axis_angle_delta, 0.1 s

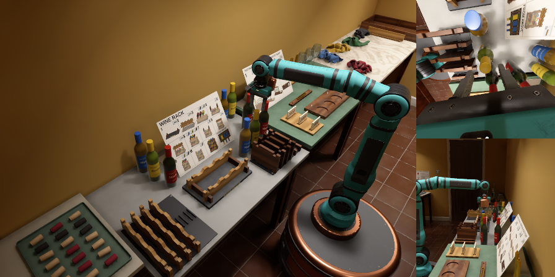R 579 168 259, 0 0 -100, 98 18 0, 56. Base. Camera -187 1205 1085, 57 -52 -64, -67 -75 1

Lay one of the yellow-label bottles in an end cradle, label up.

position: 0.0 0.0 -3.6; rotation: 0.05 -0.36 0.93 1.0
base: 0.0 0.0 0.0
